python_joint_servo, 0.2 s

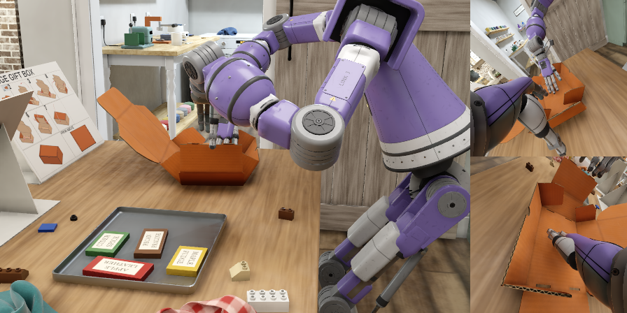R joints 111 47 -115 112 78 -40 -12, 414 -112 796, -2 -22 -98, 20 95 -22, 28, tips 56 104 74, 27 143 97, 2 150 105, -17 145 98. L joints 48 52 -13 119 91 -84 -39, 404 184 935, 1 -8 -100, -19 98 -9, 96, tips 15 12 123, 21 -105 124, 4 -106 126, -13 -107 122. Torso joints 416. Base. Camera 163 1384 1248, 15 -95 -29, -99 -16 1
right.servo_j([1.937, 0.814, -2.008, 1.948, 1.356, -0.705, -0.201])
right.gripper.move(0.028)
right.move_thumb(0.056, 0.104, 0.074)
right.move_index(0.027, 0.143, 0.097)
right.move_middle(0.002, 0.150, 0.105)
right.move_ring(-0.017, 0.145, 0.098)
left.servo_j([0.841, 0.908, -0.227, 2.084, 1.587, -1.472, -0.682])
left.gripper.move(0.096)
left.move_thumb(0.015, 0.012, 0.123)
left.move_index(0.021, -0.105, 0.124)
left.move_middle(0.004, -0.106, 0.126)
left.move_ring(-0.013, -0.107, 0.122)
torso.move(0.416)
base.move(0.000, 0.000, 0.000)

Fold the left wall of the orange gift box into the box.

right.servo_j([1.926, 0.702, -2.019, 1.905, 1.329, -0.793, -0.108])
right.gripper.move(0.013)
right.move_middle(0.003, 0.135, 0.118)
right.move_ring(-0.017, 0.144, 0.098)
left.servo_j([0.827, 0.927, -0.205, 2.065, 1.610, -1.476, -0.713])
left.move_thumb(0.016, 0.012, 0.123)
left.move_middle(0.004, -0.106, 0.125)
left.move_ring(-0.012, -0.107, 0.122)
